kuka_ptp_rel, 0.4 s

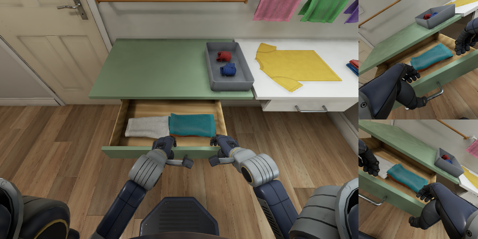R joints -40 -29 25 133 7 -64 25, 340 -145 808, 7 20 -98, 100 0 7, 57, tips 15 11 124, 21 82 125, 4 83 125, -12 83 121, -28 85 109. L joints -7 -16 -32 126 -23 -72 38, 335 24 808, 7 -21 -98, -100 0 -7, 55, tips 15 -12 124, 21 -82 125, 4 -82 125, -13 -82 121, -27 -84 109. Torso joints 530. Base. Head 0 55. Camera 104 -1 1380, 57 0 -82, 0 -100 0

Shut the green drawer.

R: GRIP(56.9)
L: PTP_REL {A1 -2.71, A2 -8.98, A3 -0.43, A4 2.38, A5 -7.15, A6 6.76, A7 2.88}
L: GRIP(39.1)
L: SET_thumb({thumb_x 1.1, thumb_y -11.0, thumb_z -1.0})
L: SET_index({index_x 0.0, index_y 5.6, index_z 0.0})
L: SET_middle({middle_x 0.0, middle_y 2.5, middle_z 0.0})
L: SET_ring({ring_x 0.0, ring_y 5.6, ring_z 0.0})
L: SET_little({little_x 0.1, little_y 5.9, little_z 0.0})
